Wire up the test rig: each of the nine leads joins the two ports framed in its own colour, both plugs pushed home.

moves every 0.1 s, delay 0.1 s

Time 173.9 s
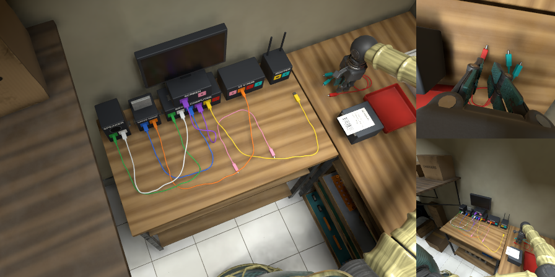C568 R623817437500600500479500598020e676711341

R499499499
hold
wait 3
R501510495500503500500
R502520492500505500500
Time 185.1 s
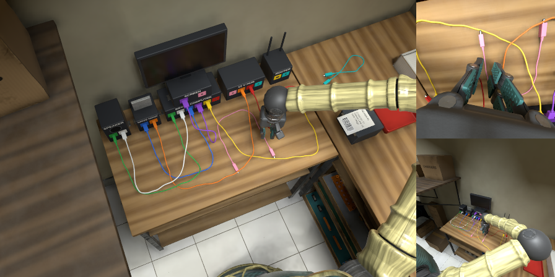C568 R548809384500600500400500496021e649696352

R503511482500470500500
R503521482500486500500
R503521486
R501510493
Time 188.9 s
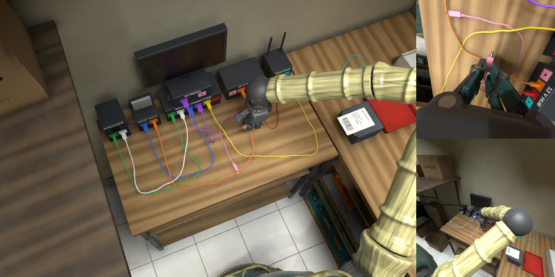C568 R533802391500600500481500598011e628681352

R490504517500546500500e468487499
R491507518500547500500e467489499
R493508519501546500500e468492499
R495510519501546499500e468493499
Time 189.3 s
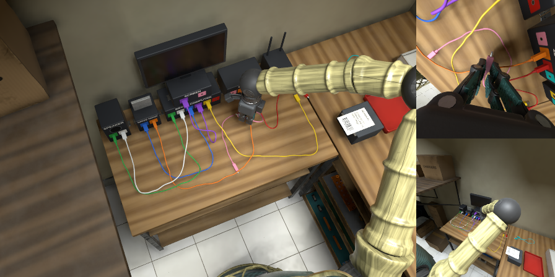C568 R528805400500600500557500582011e611674351

R496510519500546500500e467494500
R495509520500542500500e468496501
R491508526501526500500e475506507
R488509531501509500500e483516513
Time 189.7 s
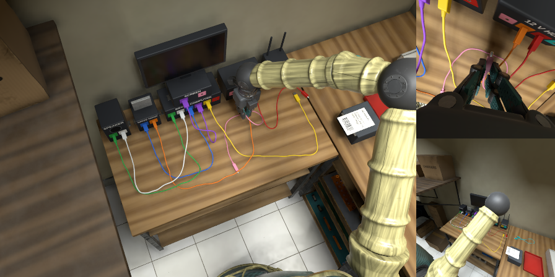C568 R526809407500600499591500541011e600673352

R491513525e488519514
R494516515e491515511
R497510505
hold
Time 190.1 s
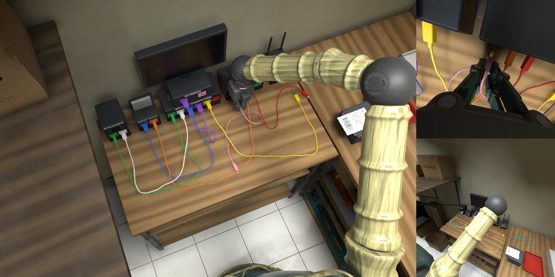C568 R523815417500600500593500538011e594680357

hold
hold
hold
hold
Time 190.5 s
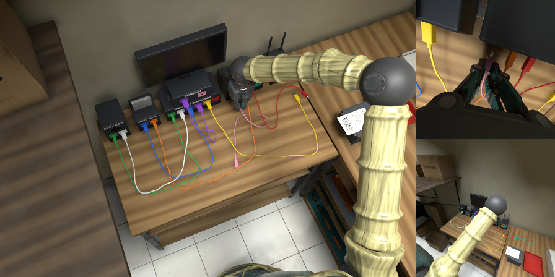C568 R523815417500600500592500538011e594680357

R500499500500501500500
hold
hold
R498500503
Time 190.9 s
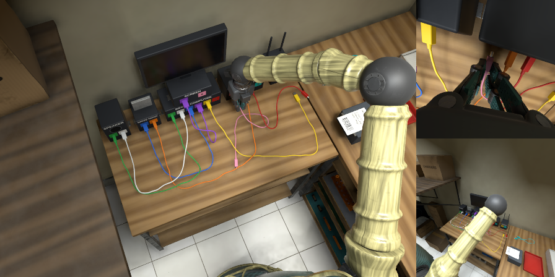C568 R523814417500600500593500537011e594680357

R497501505
R497501506
R497500507
R497499508
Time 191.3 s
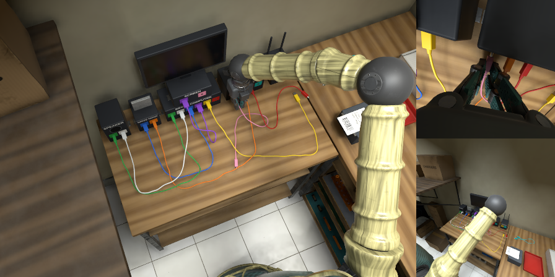C568 R522815419500600500593500537011e593681358

R496500509501500500500
R495500511502500501500
R495500513503500501500
R496500511
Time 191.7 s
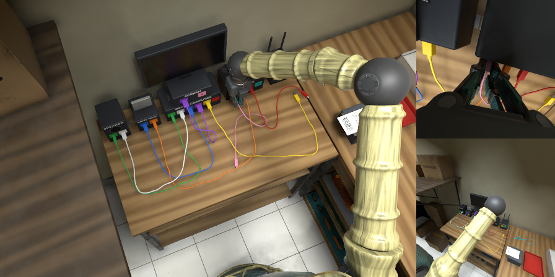C568 R521815422500600500593500537011e592683359

hold
R498500505501500501500
R500500501500500500500
R500500500
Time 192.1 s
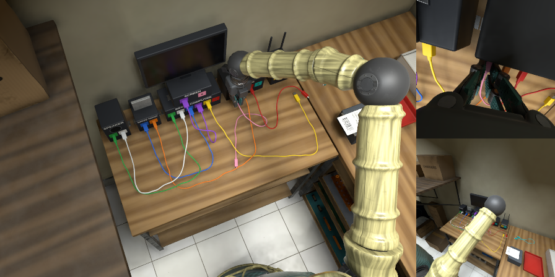C568 R521815422500600500593500537011e591683359

hold
hold
R500500500500499500510
R500500500500499500507
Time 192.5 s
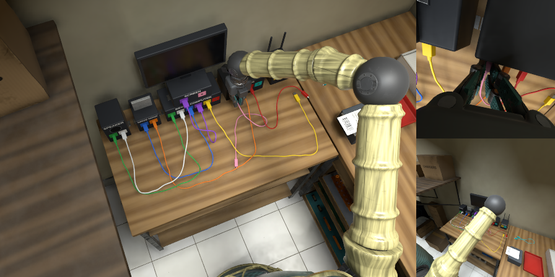C568 R520815422500600500593500538017e591683359

hold
hold
R500495499
R500487498e507495496
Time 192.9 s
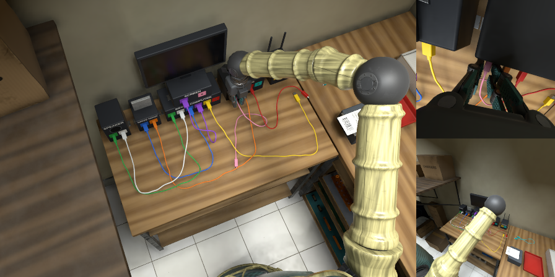C568 R521815422500600500593500538018e591683359

R507481493
R519481485500501500503
R532483483
R544487487
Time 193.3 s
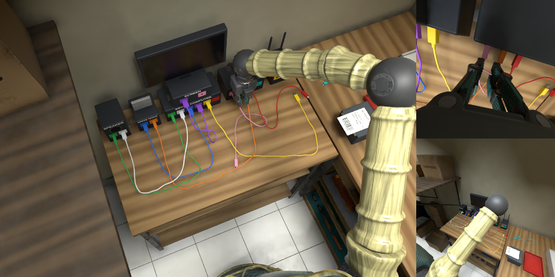C568 R528806417500600501593500537021e600675353

R552493497e544494490
R554500507
R555504513
R554504514e539508496
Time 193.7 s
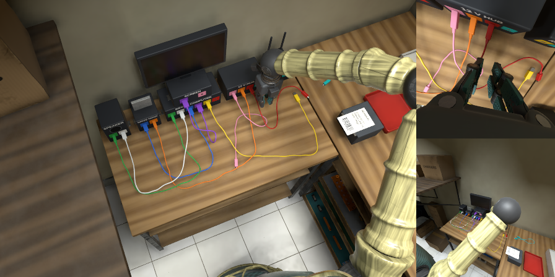C568 R548805418500600500593500537021e614674350

R550503513500496500500
R545504512499489500500
R531504510499478500500
R516503507499464501500e532523504
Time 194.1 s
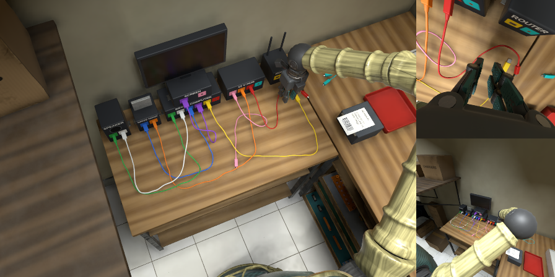C568 R570807424499600499585501553021e635680349

R507502504500455502500e530526505
R505503503500452502500e526526505
R504503503499452502500e521524505
R503503503499452502500e518524506
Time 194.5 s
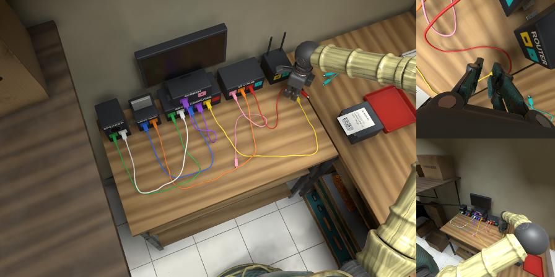C568 R573808425498600497540503592021e644689350

R503502503499451502500
R503503503499451502500
R502503503499452502500e511520505
R502503503499452502500
